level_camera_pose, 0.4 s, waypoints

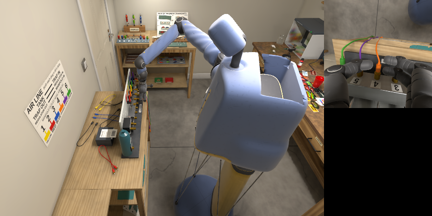R -165 1148 1339, -5 99 10, 6 11 -99, 24, tips 0 -24 159, 15 23 160, -15 23 160. Base. Camera 2076, 0 69 73, 100 0 0
R459787585495599510506511401024t500500500i500500500m500500500 B500500500

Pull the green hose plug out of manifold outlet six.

R464780601496600499503499400023m500499500 B500500501
